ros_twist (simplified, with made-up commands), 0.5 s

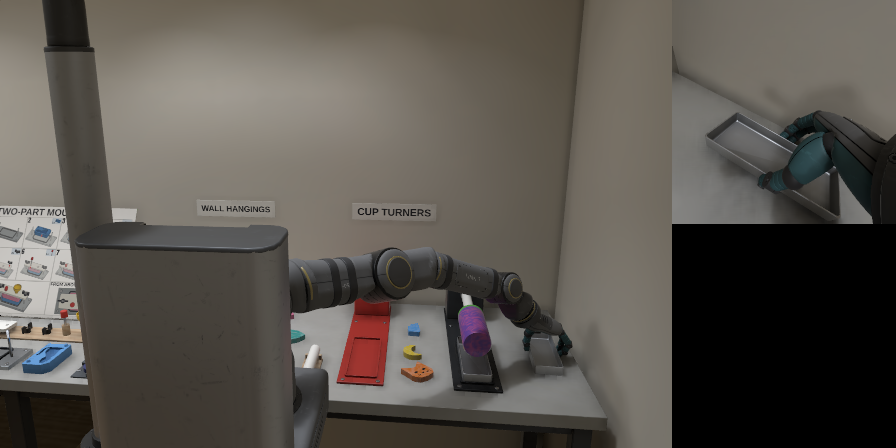R 511 -533 20, 40 -2 -92, -6 -100 0, 54, tips 13 6 105, 18 72 105, 4 73 105. Base. Camera -700 -226 613, 96 12 -25, 12 -99 -1

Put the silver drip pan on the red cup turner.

twist: {linear: {x: -0.006, y: 0.039, z: 0.123}, angular: {x: 0.00, y: 0.00, z: 0.00}}
gripper: {position: 0.039}
thumb: {thumb_x: 0.000, thumb_y: 0.000, thumb_z: 0.000}
index: {index_x: 0.000, index_y: 0.000, index_z: 0.000}
middle: {middle_x: 0.000, middle_y: 0.000, middle_z: 0.000}
cmd_vel: {linear: {x: 0.000, y: 0.000}, angular: {z: 0.000}}
